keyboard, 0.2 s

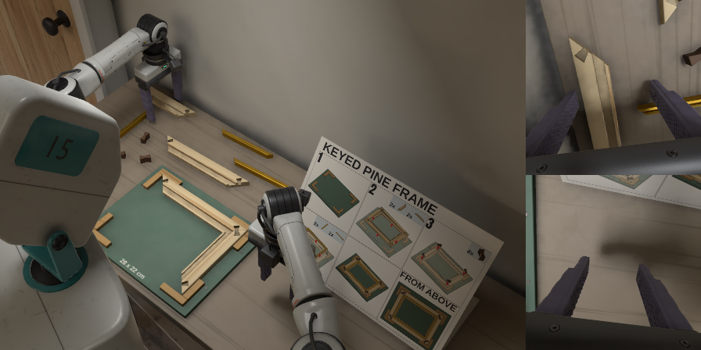R 26 1132 695, 0 100 0, 78 0 -63, 64. L -284 1196 1308, 0 100 0, -63 0 -78, 97. Base. Camera 2071, -1 75 66, 100 1 0

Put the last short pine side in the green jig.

L> a1 f8
